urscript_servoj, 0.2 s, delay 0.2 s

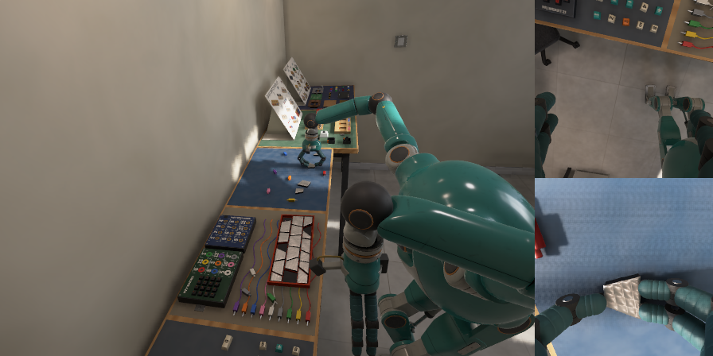R joints 86 119 -79 90 112 -70 4, 389 -620 6, 1 -1 -100, 97 -24 1, 27, tips 0 -24 129, 12 20 130, -12 20 130. L joints 51 135 0 104 -44 99 -66, 368 378 266, 0 0 -100, 0 -100 0, 126, tips 0 75 145, 12 -74 147, -12 -74 147. Torso joints 349. Base. Camera 468 758 786, 9 -85 -52, -100 -5 -8
servoj([1.5032, 2.0745, -1.3852, 1.5634, 1.9604, -1.2300, 0.0757]) # right
rq_move(200) # right
set_thumb([0.000, -0.024, 0.129]) # right
set_index([0.012, 0.020, 0.130]) # right
set_middle([-0.012, 0.020, 0.130]) # right
servoj([0.8835, 2.3508, 0.0000, 1.8179, -0.7696, 1.7330, -1.1454]) # left
rq_move(0) # left
set_thumb([0.000, 0.075, 0.145]) # left
set_index([0.012, -0.074, 0.147]) # left
set_middle([-0.012, -0.074, 0.147]) # left
set_torso([0.349])
set_base([0.000, 0.000, 0.0000])

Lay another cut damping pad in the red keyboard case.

servoj([1.5450, 2.0917, -1.2904, 1.6702, 1.9261, -1.3224, -0.2025]) # right
rq_move(231) # right
set_thumb([0.000, -0.020, 0.128]) # right
set_index([0.012, 0.018, 0.130]) # right
set_middle([-0.012, 0.018, 0.129]) # right
set_base([0.000, 0.000, 0.0001])
